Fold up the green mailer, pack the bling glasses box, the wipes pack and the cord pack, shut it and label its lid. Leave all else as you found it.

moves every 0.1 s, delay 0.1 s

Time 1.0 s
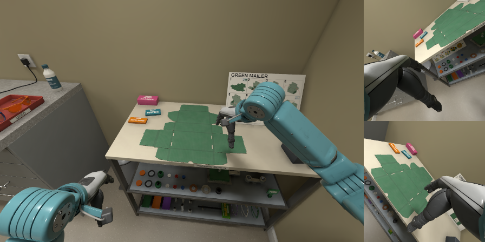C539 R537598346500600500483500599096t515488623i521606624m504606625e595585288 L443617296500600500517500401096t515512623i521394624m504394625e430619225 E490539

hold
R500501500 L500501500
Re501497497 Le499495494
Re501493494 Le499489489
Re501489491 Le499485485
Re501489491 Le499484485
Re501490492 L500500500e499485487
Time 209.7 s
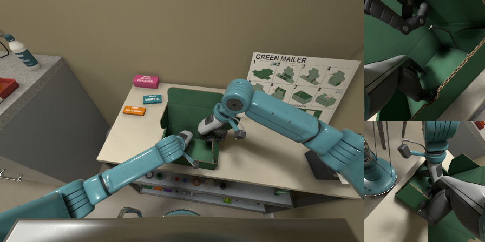C554 R529627314538592492410539520000t518535606i520550606m506549568e595581281 L503654319501600500466501406031t515483623i516419625m506456574e430607260 E500554

R528499496502501515500 Lt500498501i500504501
R528498496503500515500 Lt500500501
R517498498502500510500 Lt501501501i500501501
R506499500m500499498 Lt501501500
Lt501502501i500499500
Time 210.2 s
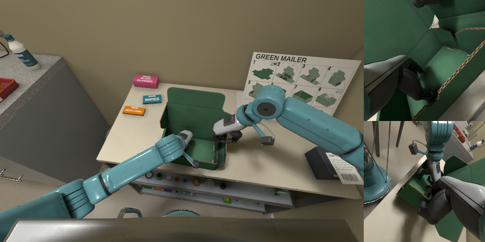C554 R538626312520598496405521522000t518537606i520551606m506549568e608579269 L503653319501600501466501406031t515484624i516421626m506456574e430607260 E500554

Lt501503501i499498500
R501499501 Lt501504501i499497500
R501500501t502515491i502491493m500499499 Lt501506500i499497499
R500500501t502513494i501492497 Lt501507500i499496499
Rt503502508i498507513m500498500 Lt501508500i499495499
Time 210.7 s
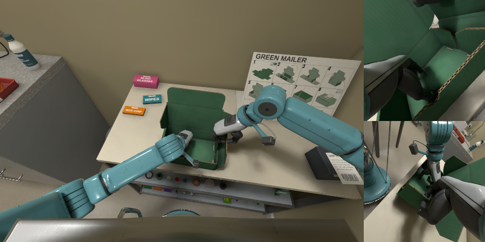C554 R538626312520598495405521522000t518536606i520551606m506549567e609579269 L503653319501600500466500406032t515484624i515420625m506456574e430607260 E500554

Rt500479519i495534521m500496503 Lt501509501
Rt498459516i496547516m500498503 Li500497500
Rt495456508i498542504m500497506 Lt501510501
Rt498471499i500524497 Lt501510500i501501500
Rt499487497i500511497 Lt500511500
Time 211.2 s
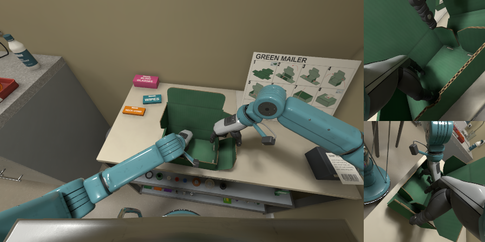C554 R538626312520598496405521522066t515492624i515602625m506544573e609579269 L503653319501600500466500406035t516485624i515416625m506456574e430607260 E500554

Lt500512500
Li500501501
Lt500512500
hold
R500499500t500508502i500498501 Lt500513500
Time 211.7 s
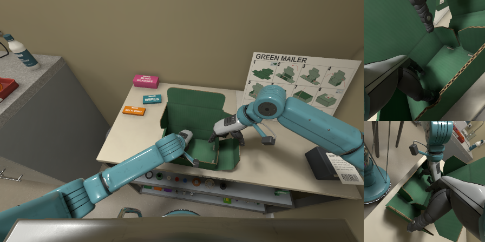C554 R538626312520598495405521522070t515488623i515602625m506544574e609579269 L503653319501600500466501406035t516486624i515417626m506456574e430607260 E500554

R502490499501500503500t500514502i500492501
R505480499502500507500t500517501i500489500 Lt500513500
R507475498502499509500t500513500i500489499 Lt500514500
R508474497502499509500t500511500i500491500
R512477497502500509500t500512500i500489500
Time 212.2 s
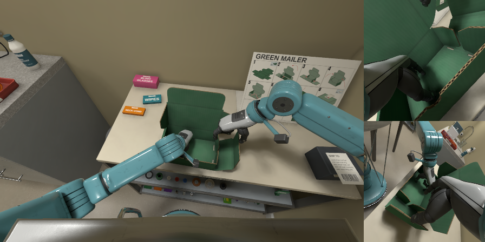C554 R540616311509600499403509522043t515508624i515588625m506544574e615575265 L503653319501600500466501406038t516489624i515417626m506456574e430607260 E500554

R518482495502500509500t500511500i500487500 Lt500512500
R524491494501500510500t500504500
R528499493501499510500t500502500 Lt500507500
R530503493502499509500t500502500 Lt500504500
R530505493502500509500t500498500 Lt500501500
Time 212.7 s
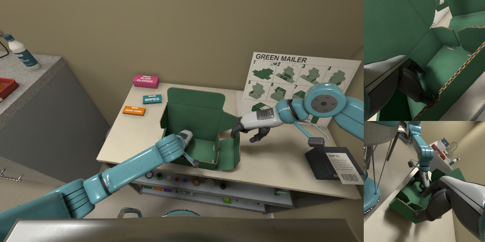C554 R552612308492600502403492521028t515517624i515575625m506544574e626565251 L503653319501600501466501406046t516497624i515416626m506456574e430607260 E500554

R529506494502500509500t500506499i500492499m500500499 Lt500499500
R528507494502500509500t500501500i500499500m500500501 Lt500497500
R524513496502500509500t500508499i500494499m500500499 Lt500496500i500502499
R520521498502500509500t500499500i500503500m500500501 Lt501495500
R512528500502499509500 Lt501494500
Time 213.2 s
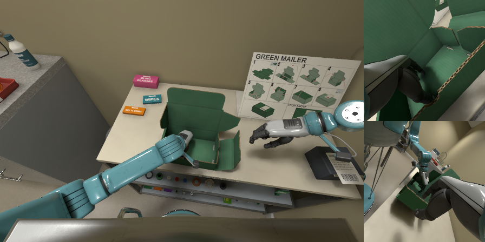C554 R565618305475597506406474521020t515522624i515571625m506543573e631558240 L503654319501600500466500406046t516496624i515415625m506456574e430607260 E500554

R504531502502499509500 Lt502493500i501504500
R500532503502500509500 Lt502491501
R500532503502500509500 Lt503490501
R500531503 Lt503489501i501505501
R499529503500499502500e489520505 Lt503488500
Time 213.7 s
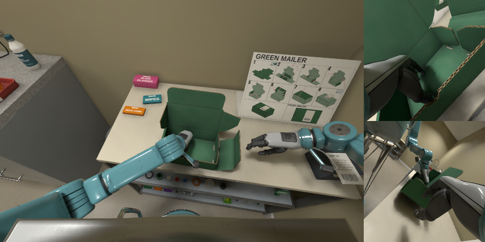C554 R565634306461591509410460519025t515519624i515574625m506543574e626572239 L502653319501600500466500406045t516495624i515415625m506456574e430607260 E500554

R498519503 Lt503487500i500506501
Lt503486500
Lt503485500
Lt504485500i501506501
Li501507500
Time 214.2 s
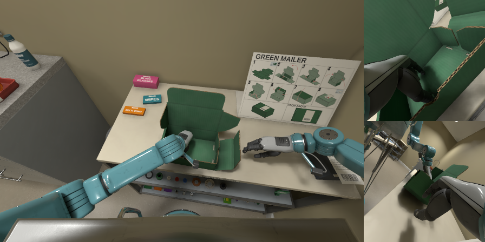C554 R565639307460591508410459518025t515519624i515574625m506543574e624575240 L503654319501600500466500406041t517491624i515416626m506456574e430607260 E500554

Lt503487499
R501500502
R502500502 Lt502489499i501506500
R501501502
Lt501492500i501505500
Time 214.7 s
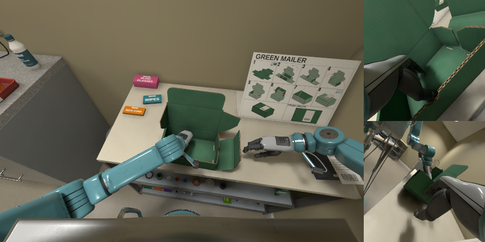C554 R565639307460591508410459518025t515519624i515574625m506543574e624575240 L503654319501600501466501406033t518485624i515418626m506456574e430607260 E500554

Lt501494500
hold
Lt500497500
R497502501500501500500 Lt500498501
R489505501500501501500 Lt499499501
R483503501501501503500 Lt499500501
R481496503501500506500 Lt498502500i500503499
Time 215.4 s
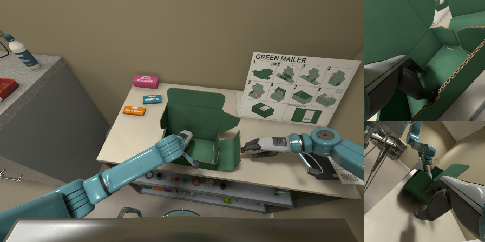C554 R561640307459591509411458519025t515519624i515574625m506543574e623577240 L503653319501600500466501406031t518483624i515419626m506456574e430607260 E500554

R480491504502500508500 Lt498503500i500502499
R478490505502500509500 Lt498504501i500501500
R476492505502500510500i500501501 Lt497505501
R475495505502500510500 Lt497506501i500499501
R474499505502500510500i499501501 Lt497507500
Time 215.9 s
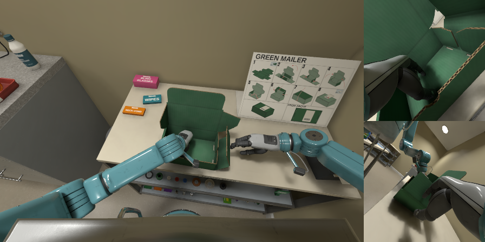C554 R549635309445582512420443517025t515519624i516575626m506543574e618584241 L503653319501600500466500406031t518484624i515421625m506456574e430607260 E500554

R473502506502500510500e484518505 Lt497508500i500498500
R473505506501500507500 Lt497509500i501497500
R475506506 Lt496510500i500496500
R478507505499500496500 Li500495500
R483506505498498488500i500500499 Lt496511500
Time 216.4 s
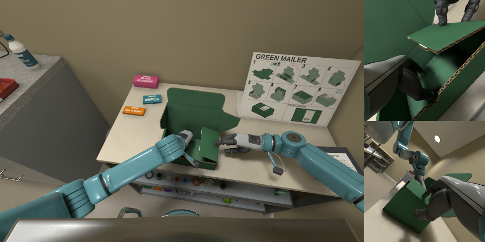C554 R535637312438577513424437516026t515519624i515575626m506543574e611591244 L503653319501600500466501406032t517485624i515420625m506456574e430607260 E500554

R488505504497497483500t500502500i500498499 Lt496512500i500495500
R493506503496498481500i500497499 Lt496513500i500495500
R496507502496499481500t500504500i501500500
R498507501497500482500t500505500i501495500m500500499 Lt495514500
R498506501497500482500t500505499i501494499m500500497
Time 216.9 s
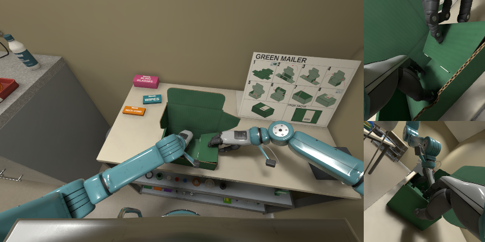C554 R532640313465594507408465516022t515522624i515575625m506543574e614584255 L503654319501600500466501406034t517485624i515416625m506456574e430607260 E500554

R499506501496500482500t500504499i500493499 Lt495515500
R499506501496500483500t500504499i500494499m500500497e497490520
R500507500497500483500 Lt496513500i500499501
R501507500497500483500 Li500500501
R501506501496500483500 Li500501501
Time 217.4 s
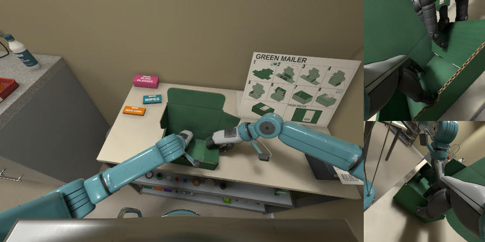C554 R533642313495600502402495517015t516527623i515571624m506544570e612580265 L503653319501600500466501406044t514494624i515415626m506456574e430607260 E500554

R502505501497500486500t500501500i501495500 Lt499504500
R503505501498500492500 Lt499502500
R503504500t500502500i500495500 Lt500500501i500502499
Lt500498500i499502499
Lt501497500i499503499
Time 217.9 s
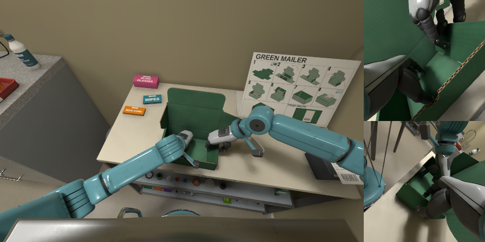C554 R533643313508600499402508517012t516529623i515569625m506544569e609580269 L503654319501600500466500406046t514496624i515415625m506456574e430607260 E500554

Lt501496500i499503500
Lt502495500
Lt503494501i500505500
Lt504492501
Lt504491501i500506500
Lt504490501
Lt504489501
Lt504488500i500506501
Lt504488500
Lt504487500
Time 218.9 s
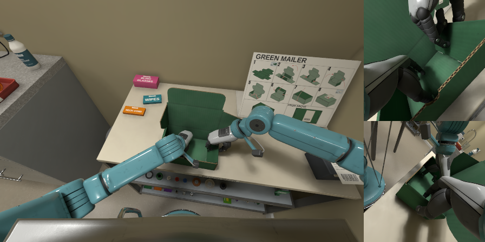C554 R533643313508600499402508517012t516529623i515569625m506544569e609580269 L503653319501600500466500406043t515494625i515416625m506456574e430607260 E500554

Lt504487499i500506500
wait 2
Lt503490500
Li501506500
Lt502493500
hold
Lt501496500
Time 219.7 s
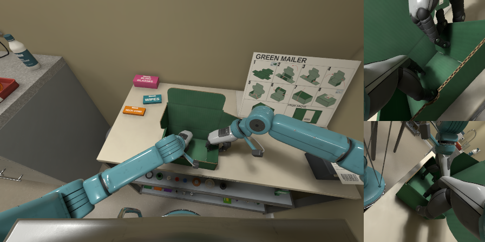C554 R533643313508600499402508517012t516529623i515568625m506544569e609580269 L503653319501600500466501406032t518485624i515419625m506456574e430607260 E500554

hold
Lt501497500i501504499
Lt500498500
Lt500499500
Lt499500501i500501500
Lt499501501
Li500500501
Lt499502501i500499501
Lt498503501
Lt498504500i500497500
Lt498505500
Lt497506500i500496500
Li500495500
Lt497507500i500494500
hold
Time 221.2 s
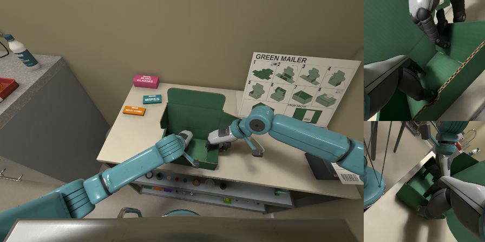C554 R533643313508600499402508517012t516529623i515568625m506544569e609580269 L503654319501600500466500406034t517486624i515419625m506456574e430607260 E500554

Lt497508500i500495500
hold
Lt496509501
hold
Lt496510501
Lt496510500i500502500
Li500503500
